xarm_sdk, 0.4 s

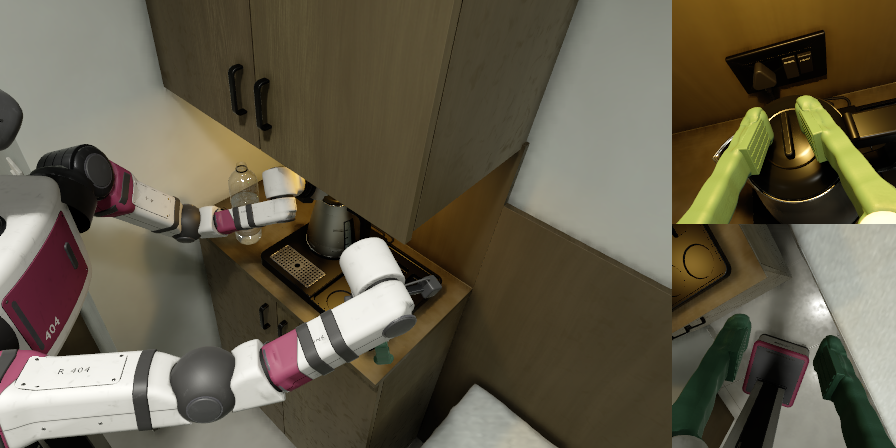R 608 -21 317, 19 18 -97, 3 -98 -18, 50. L 544 492 230, 62 62 -48, 71 -70 0, 20. Camera 501 -459 961, 4 74 -67, 100 -1 5
right.set_servo_cartesian([608.3, -20.9, 317.5, -169.5, -10.9, 0.0])
right.set_gripper_position(426)
left.set_servo_cartesian([543.9, 491.8, 230.4, -179.8, -61.2, 45.1])
left.set_gripper_position(170)

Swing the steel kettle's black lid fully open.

right.set_servo_cartesian([608.8, -20.4, 316.9, -169.5, -10.9, 0.0])
left.set_servo_cartesian([544.0, 492.6, 222.6, -180.0, -61.9, 44.9])
